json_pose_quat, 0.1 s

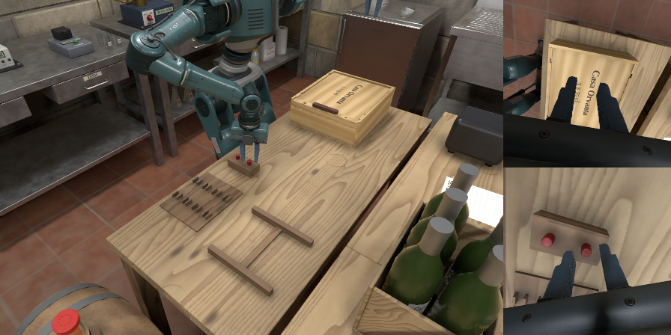R 327 -330 862, 0 0 -100, 86 51 0, 32. L 359 359 1166, -1 0 -100, 100 -1 -1, 26. Base. Camera 891 -1002 1537, -49 60 -63, 77 64 0
{"right": {"position": [0.327, -0.330, 0.862], "rotation": [0.002, -0.494, -0.869, 0.000], "gripper": 0.032}, "left": {"position": [0.359, 0.359, 1.166], "rotation": [0.003, -0.709, -0.705, 0.002], "gripper": 0.026}, "base": [0.000, 0.000, 0.000]}

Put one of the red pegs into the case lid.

{"right": {"position": [0.327, -0.330, 0.846], "rotation": [0.001, -0.494, -0.869, 0.000]}, "left": {"position": [0.359, 0.359, 1.167], "rotation": [0.003, -0.710, -0.704, 0.003]}}
